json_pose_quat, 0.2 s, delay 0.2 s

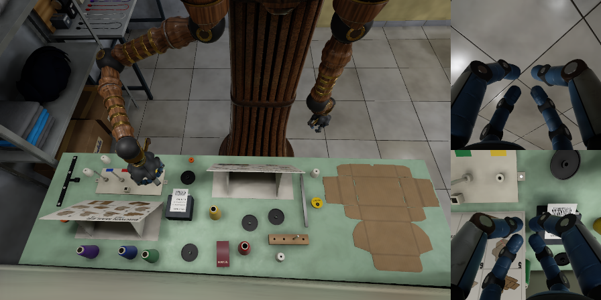R 476 -506 976, 0 0 -100, 71 71 0, 20, tips 0 -20 179, 20 0 179, 0 20 179, -20 0 179. L -178 441 426, 0 0 -100, 0 -100 0, 30, tips 0 24 178, 25 0 179, 0 -25 179, -25 0 179. Base. Camera 845 -108 1975, -46 -7 -89, -6 100 -5
{"right": {"position": [0.476, -0.506, 0.976], "rotation": [0.001, 0.383, 0.924, 0.000], "gripper": 0.020, "thumb": [0.000, -0.020, 0.179], "index": [0.020, 0.000, 0.179], "middle": [0.000, 0.020, 0.179], "ring": [-0.020, 0.000, 0.179]}, "left": {"position": [-0.178, 0.441, 0.426], "rotation": [0.000, 1.000, 0.000, -0.001], "gripper": 0.030, "thumb": [0.000, 0.024, 0.178], "index": [0.025, 0.000, 0.179], "middle": [0.000, -0.025, 0.179], "ring": [-0.025, 0.000, 0.179]}, "base": [0.000, 0.000, 0.000]}

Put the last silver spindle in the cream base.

{"right": {"position": [0.508, -0.408, 0.977], "rotation": [0.000, 0.382, 0.924, 0.002], "thumb": [0.000, -0.020, 0.178], "index": [0.020, 0.000, 0.178]}, "left": {"rotation": [0.001, 1.000, 0.000, 0.000], "thumb": [0.000, 0.025, 0.178]}}
